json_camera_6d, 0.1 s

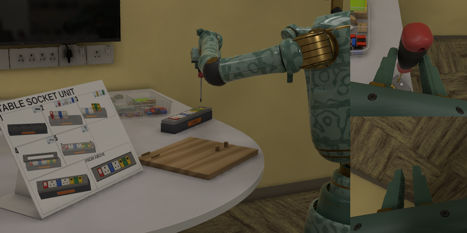R 526 -169 2532, 2 97 23, -36 22 -91, 13. L 109 -207 2246, -11 34 94, 99 -3 12, 33. Base. Camera 545, 0 -97 -23
{"right": {"position": [0.526, -0.169, 2.532], "rotation": [0.934, 0.065, -0.352, -0.357, 0.220, -0.908], "gripper": 0.013}, "left": {"position": [0.109, -0.207, 2.246], "rotation": [-0.065, -0.941, 0.331, 0.992, -0.026, 0.123], "gripper": 0.033}, "base": [0.000, 0.000, 0.000]}

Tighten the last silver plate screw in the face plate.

{"right": {"position": [0.526, -0.169, 2.531], "rotation": [0.934, 0.065, -0.352, -0.357, 0.220, -0.908], "gripper": 0.013}, "left": {"position": [0.108, -0.204, 2.247], "rotation": [-0.067, -0.943, 0.327, 0.992, -0.028, 0.123], "gripper": 0.023}, "base": [0.000, 0.000, 0.000]}
